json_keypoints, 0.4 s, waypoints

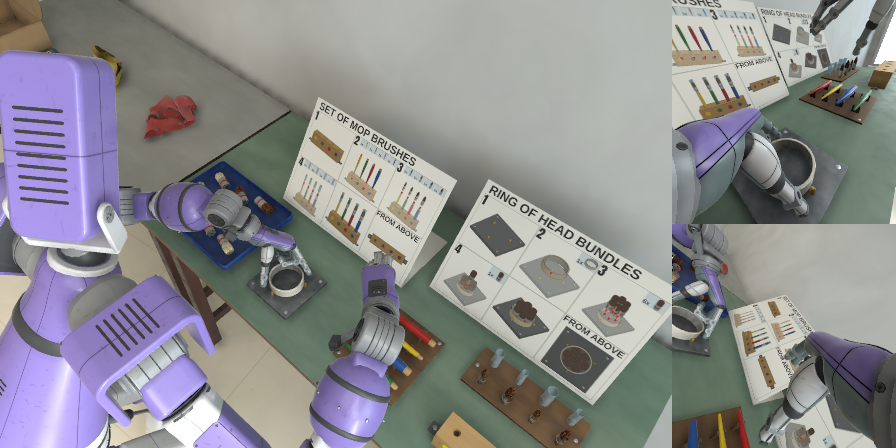R 497 -314 171, 46 10 -88, 59 71 39, 96, tips 15 -12 123, 21 106 124, 4 106 125, -13 107 122. L 441 -78 33, -25 -46 -86, -87 50 -1, 67, tips 15 9 124, 15 -102 125, 6 -44 73, -10 -41 64. Base. Camera 37 -623 1062, 46 43 -78, 69 -72 0
{"right": {"points": [441.3, -326.0, 276.3, 462.7, -355.2, 148.1, 531.1, -273.2, 193.3], "thumb": [15.0, -12.1, 123.1], "index": [21.1, 105.7, 124.2], "middle": [4.0, 106.3, 125.3], "ring": [-12.5, 106.7, 121.6]}, "left": {"points": [470.4, -23.4, 135.2, 403.1, -56.6, 31.9, 478.8, -99.7, 33.2], "thumb": [15.2, 9.0, 124.0], "index": [14.9, -102.3, 124.8], "middle": [6.3, -44.0, 72.6], "ring": [-10.1, -40.9, 64.5]}, "base": [0.0, 0.0, 0.000]}

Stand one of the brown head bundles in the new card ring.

{"right": {"points": [441.3, -326.0, 276.1, 462.6, -355.2, 147.9, 531.1, -273.2, 193.1], "thumb": [14.9, -12.0, 123.1], "index": [21.1, 105.6, 124.3], "ring": [-12.6, 106.7, 121.6]}, "left": {"points": [470.3, -23.5, 169.1, 403.1, -56.7, 65.8, 478.5, -99.7, 67.1], "thumb": [15.2, 9.0, 124.2], "index": [14.9, -102.0, 125.4], "middle": [6.3, -43.4, 74.1], "ring": [-10.1, -40.2, 65.9]}}
